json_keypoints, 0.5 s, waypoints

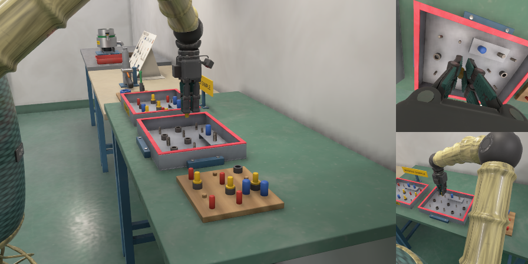R 634 279 106, 0 0 -100, 15 -99 0, 11. Camera 480 -945 428, 14 94 -31, 99 -15 -2
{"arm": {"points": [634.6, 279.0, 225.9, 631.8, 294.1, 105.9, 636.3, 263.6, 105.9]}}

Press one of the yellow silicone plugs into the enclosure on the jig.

{"arm": {"points": [614.4, 353.4, 195.0, 612.1, 367.5, 75.0, 616.2, 340.0, 75.0]}}
